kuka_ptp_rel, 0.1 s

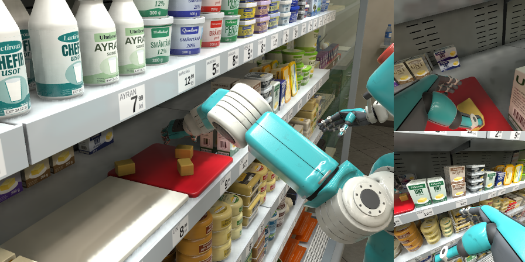R joints 65 48 -40 102 -98 59 -117, 407 -80 77, 0 82 -57, 100 0 -1, 63, tips 10 -8 81, 14 69 82, 3 70 83, -8 70 80, -19 69 68. L joints -45 146 22 76 74 -27 126, 512 269 63, 59 -28 -76, -56 -82 -12, 54, tips 10 1 82, 14 -63 83, 3 -63 82, -8 -63 80, -18 -61 71. Torso joints 517. Camera -401 533 421, 89 -30 -34, -32 -95 0

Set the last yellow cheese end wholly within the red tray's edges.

R: PTP_REL {A1 -0.02, A2 0.20, A3 -0.07, A4 0.30, A5 0.00, A6 -0.11, A7 0.19}
L: PTP_REL {A1 0.23, A2 -0.04, A3 0.13, A4 -0.07, A5 0.54, A6 -0.17, A7 -0.65}
L: GRIP(54.7)
SET_torso({t1 -1.6})
